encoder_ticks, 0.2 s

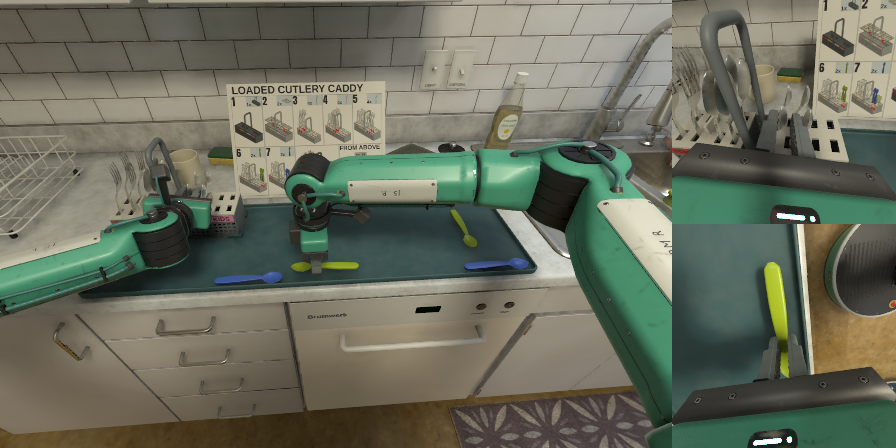R joints 91 15 -98 91 -89 82 164, 576 13 949, 0 -1 -100, -100 -3 0, 10. L joints 73 54 -85 115 0 -68 -104, 713 282 1044, 96 14 -25, 8 -97 -22, 17. Torso joints 647. Base. Head -3 41. Camera 141 -3 1445, 75 -4 -66, -6 -100 0
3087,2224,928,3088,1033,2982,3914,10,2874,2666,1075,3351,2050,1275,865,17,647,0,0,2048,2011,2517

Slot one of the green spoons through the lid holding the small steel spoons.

3113,2213,950,3071,1060,3012,3806,5,2872,2691,1075,3428,2039,1227,854,17,647,0,0,2048,2011,2516
